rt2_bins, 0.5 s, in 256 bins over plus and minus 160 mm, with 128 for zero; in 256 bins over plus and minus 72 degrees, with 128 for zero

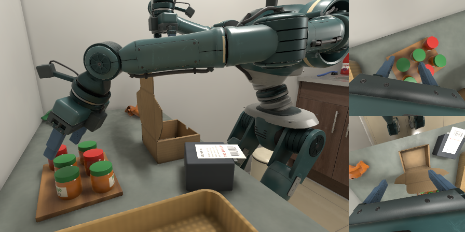R 414 -51 304, 0 0 -100, 0 100 0, 110. L 718 142 131, 46 -33 -82, -58 -82 0, 64. Base. Camera 663 604 313, -38 -88 -29, -92 40 -1

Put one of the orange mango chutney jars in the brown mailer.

0 184 112 119 138 126 89 19 132 130 91 128 128 137 124 128 128 128
